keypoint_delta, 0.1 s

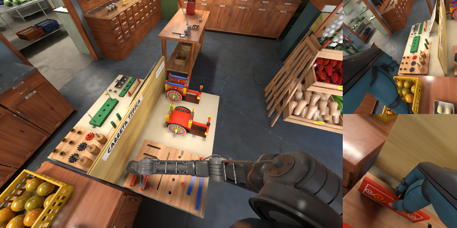R -226 875 171, 0 100 -1, -95 0 30, 3, tips 15 37 125, 24 54 126, 6 55 125, -10 40 66. L -463 264 -193, 0 100 0, 33 0 -94, 96, tips 15 12 123, 21 -106 124, 4 -106 125, -13 -107 122. Base. Head -48 55. Camera 1806, 0 81 58, 100 0 0

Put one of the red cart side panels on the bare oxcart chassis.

R500500500496501501505501499t502522491i498492495m499492496r500500497 L500500500 B500500500
